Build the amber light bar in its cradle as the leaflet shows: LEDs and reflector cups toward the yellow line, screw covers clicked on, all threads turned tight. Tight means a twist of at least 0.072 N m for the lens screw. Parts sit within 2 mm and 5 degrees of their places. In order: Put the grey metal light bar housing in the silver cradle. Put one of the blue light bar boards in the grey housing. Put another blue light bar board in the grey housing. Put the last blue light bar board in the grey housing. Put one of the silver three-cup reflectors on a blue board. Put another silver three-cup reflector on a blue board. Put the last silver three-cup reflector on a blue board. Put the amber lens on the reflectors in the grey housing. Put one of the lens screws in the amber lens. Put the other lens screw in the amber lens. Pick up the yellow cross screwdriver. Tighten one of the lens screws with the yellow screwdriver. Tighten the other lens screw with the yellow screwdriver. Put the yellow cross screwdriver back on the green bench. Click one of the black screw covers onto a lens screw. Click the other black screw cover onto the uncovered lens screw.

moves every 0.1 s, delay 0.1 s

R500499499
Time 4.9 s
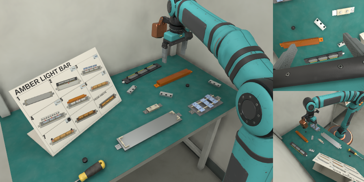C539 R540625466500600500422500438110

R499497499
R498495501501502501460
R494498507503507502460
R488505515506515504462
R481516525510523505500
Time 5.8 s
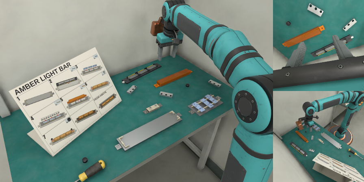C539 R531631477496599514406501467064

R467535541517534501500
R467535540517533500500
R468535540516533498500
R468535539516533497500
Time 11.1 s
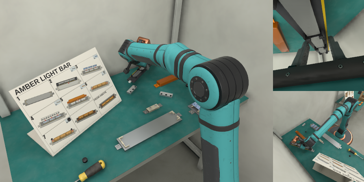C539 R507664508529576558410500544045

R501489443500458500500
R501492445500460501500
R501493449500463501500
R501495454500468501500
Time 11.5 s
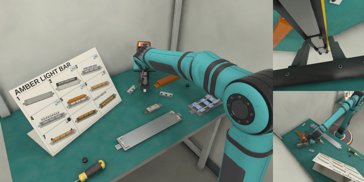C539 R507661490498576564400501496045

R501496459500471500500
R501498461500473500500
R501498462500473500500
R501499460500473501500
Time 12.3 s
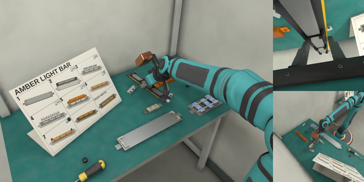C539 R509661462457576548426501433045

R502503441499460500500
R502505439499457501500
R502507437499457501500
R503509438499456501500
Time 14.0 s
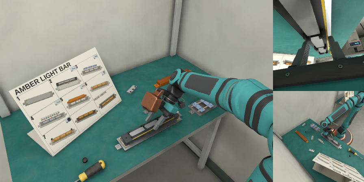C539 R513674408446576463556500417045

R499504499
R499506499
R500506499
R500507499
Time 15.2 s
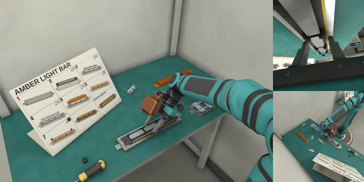C539 R512678407446576464556500417045

hold
hold
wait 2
R500494499
R501488500501501500500
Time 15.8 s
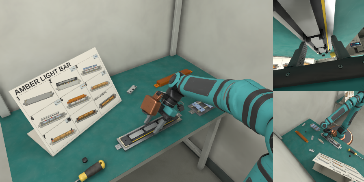C539 R512679407446576463556500417057

R506476502501504499500
R513467505501508499500
R527464512500515499500
R541466519501522499480
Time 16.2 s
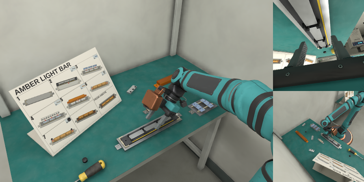C539 R514671409445577467551500414057

R553474525501528498500
R559481527501531498500
R562488529500532498500
R563492530500533498500
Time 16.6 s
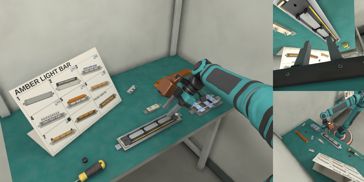C539 R532662417438577487521500402037

R564495531500532497500
R564497531500532497500
R565499532500532496500
R565501532500533497500
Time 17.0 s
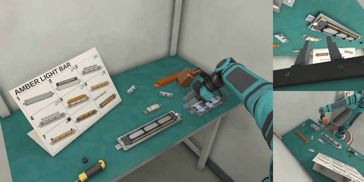C539 R553660429439579510483499401037

R566503532500533497500
R566505532500533497500
R565508533499533497500
R562510533499532497500
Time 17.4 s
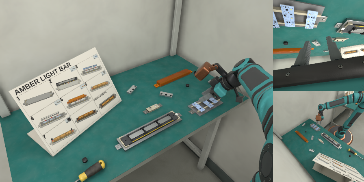C539 R575661440449581531447499415037

R554514532499530497500
R543516529499527497500
R527516522500520498500
R513513515500513499500
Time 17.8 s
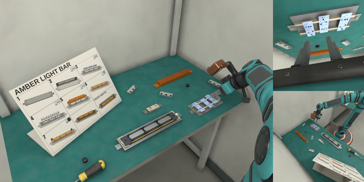C539 R593666451464582544422499438037

R503508507
hold
hold
hold
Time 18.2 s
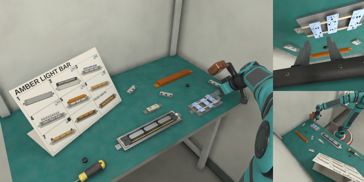C539 R595669454468583547417500444037

R499501502
R497504505500500499500
R494511509
R493517511
R494521509
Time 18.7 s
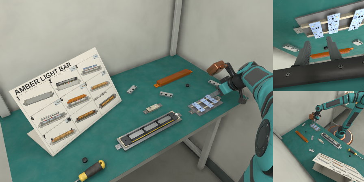C539 R594671456469583547417500444037

R496520505
R498515501
R499510500
hold
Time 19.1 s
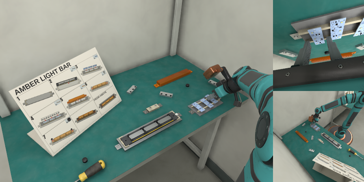C539 R592678459469583546417500444037

hold
hold
R500498498500500500462
hold
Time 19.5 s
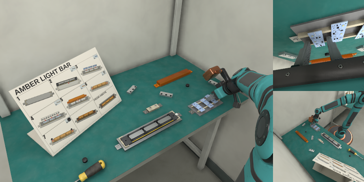C539 R592679459469583547417500444037

hold
R500499499
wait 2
R500494499
R499487498501501500500
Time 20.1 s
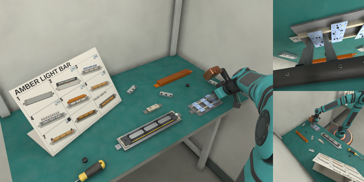C539 R592679459469583546417500444025

R496475496501504500500
R490466493500508500500
R479463487500516500500
R469465482500522500500
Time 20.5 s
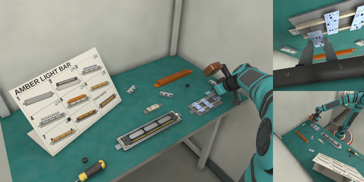C539 R590671458472583548414500449025

R463473478501526500500
R463481477501526500500
R465488478501525500500
R467492479500523501500
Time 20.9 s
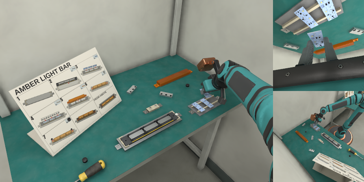C539 R578663450488583555403501477025

R468494480500522501500
R468497480500522501500
R468499480500522500500
R467499480500522500500
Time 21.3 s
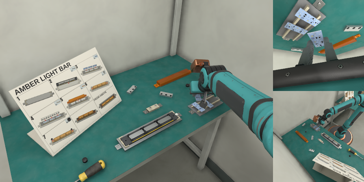C539 R569661444500583556400501500025

R465501478499524501500
R463501476500525501500
R461503474500528501500
R459505473500529500500
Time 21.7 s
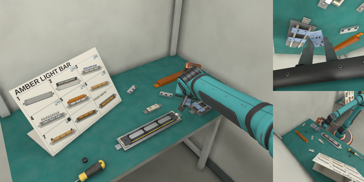C539 R555662436518583553405500531025

R455509472499531501500
R452513470499533501500
R455518471499533501500
R461521474499531500500
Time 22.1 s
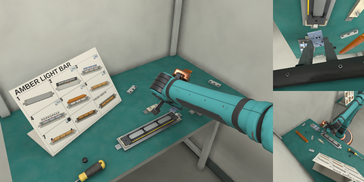C539 R540665426535583544423499564025

R472521481498524500500
R484519488498516500500
R493513494498509501500
R499507497499504501500
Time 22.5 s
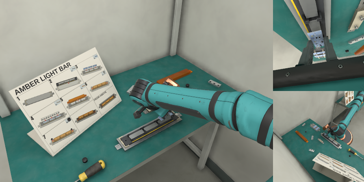C539 R530672420546583532442500582025

hold
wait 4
R500499500
hold
hold
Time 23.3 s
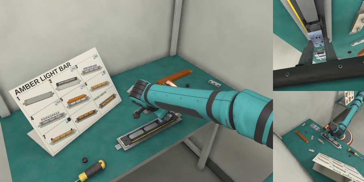C539 R530673419546583531444500583025

R501499500
hold
hold
R500501499
R500502499
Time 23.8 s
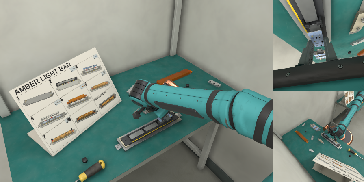C539 R530673420546583531444500583025

R500505499
R501506499
R501507499
R501507499
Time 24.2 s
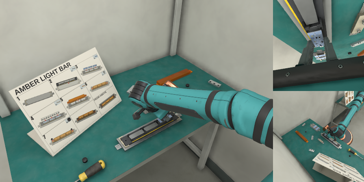C539 R530675420546583531444500583025

R500505499
R500505499
hold
hold
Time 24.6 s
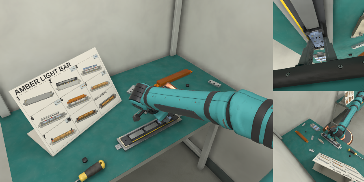C539 R530677420546583531444500583025

R501500500500500500513
hold
hold
R500499499
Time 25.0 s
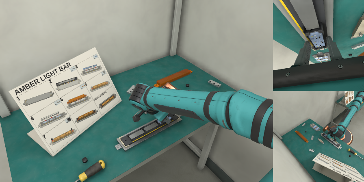C539 R530677420546583531444500583038

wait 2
R501494499
R502487500
R506475501500495500500
R513466504500487500500
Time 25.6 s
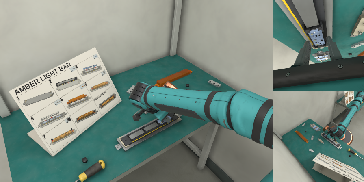C539 R530676420546583531444500583038

R526465508500475500500
R537470511500466500500
R543479513500461500500
R543486513501461501500
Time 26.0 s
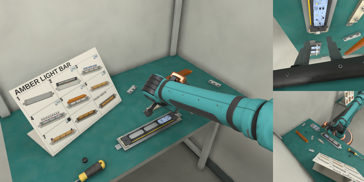C539 R539664423535583542422501563038

R540492513501463501500
R537495512501466500500
R534497511501469500500
R532498510501472500500
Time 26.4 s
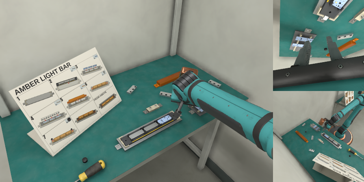C539 R553662428514584553403501524038

R530500509501475500500
R528500509501476500500
R526502509501476500500
R526503510500476500500
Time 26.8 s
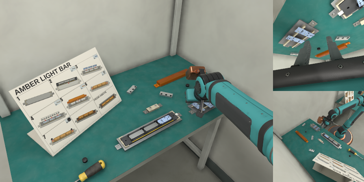C539 R562662431497584554400500494038

R527505510500475500500
R527506511500474499500
R524510512500474499500
R519513513500476499500
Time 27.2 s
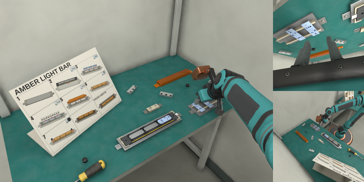C539 R571664435481584551407500464038

R511514512500482500500
R505513509500487500500
R500508505
hold
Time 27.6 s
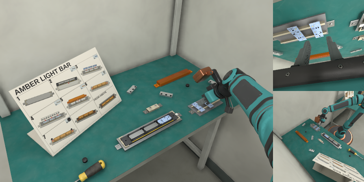C539 R575669439470584546416500445038

R500500500
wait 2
R499501502
R497504505
R494511509
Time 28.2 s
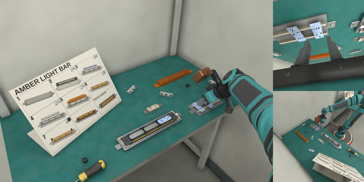C539 R575669440470584545417500444038

R493517511
R494520509
R497520505
R499515501
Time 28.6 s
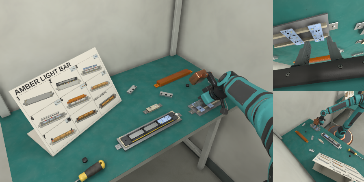C539 R572675444470584545417500444038

R500510499
R500505499
hold
hold
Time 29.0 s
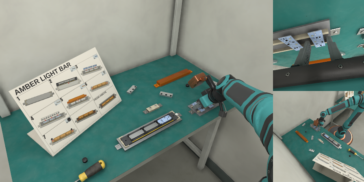C539 R572679444470584545417500444038

R500499500500500500462
hold
hold
hold
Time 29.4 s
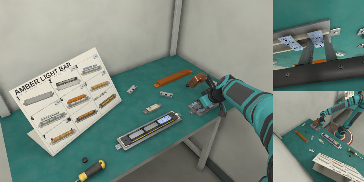C539 R572679444470584545417500444025

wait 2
R500494499
R500487498
R497475496500503500500
R492467494500507500500
R483464490501514500500
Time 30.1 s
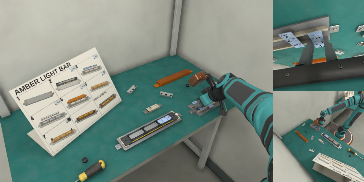C539 R572676444470584545417500445025

R475467486501520500500
R471475483501523500500
R470482483500523500500
R471488483500522501500
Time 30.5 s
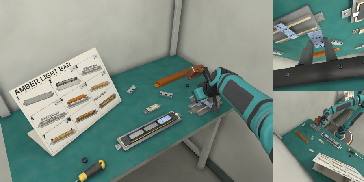C539 R565665440481584550407501463025

R471491484500522501500
R472494483501521501500
R471495483500521501500
R470497482500522501500
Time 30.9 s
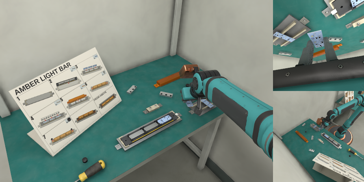C539 R555662434494584554401501489025

R468499481499524501500
R466501479500526500500
R463502478500527500500
R460503476500529500500
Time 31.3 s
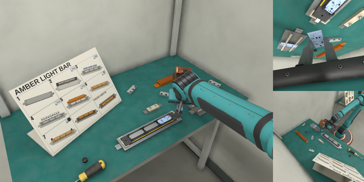C539 R544661427509584554401500516025

R457505475499531501500
R454510473499534501500
R451515471499537501500
R455520472499536500500
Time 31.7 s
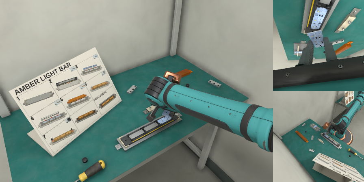C539 R530663419527584548413499550025

R462522476498532500500
R475522483498523500500
R486518490498515501500
R495512494499508501500
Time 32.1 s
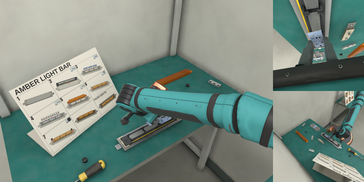C539 R516670410543584534438499579025

R499505497499504501500
hold
hold
R501499500
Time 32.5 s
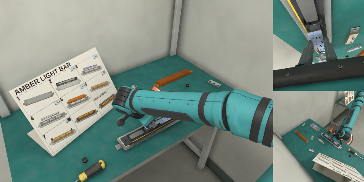C539 R515673409545584530444500583025

hold
hold
R501501499
R501503499
R500505500500501499500
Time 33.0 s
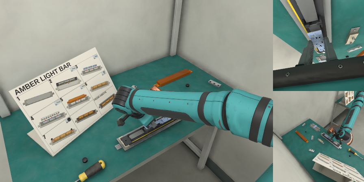C539 R515673409545584530444500583025

R500506500
R500507500
R501507499
R501505499
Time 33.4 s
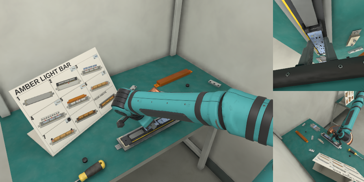C539 R514676409546584530445501583025

R501504500
R501502500
hold
hold
R501500500500500500513
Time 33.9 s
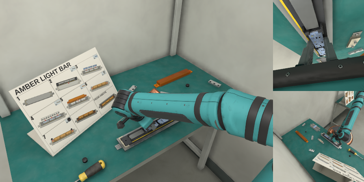C539 R514677409545584530445500583025

hold
hold
R501500499
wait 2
R501494499
R502488499500499500500
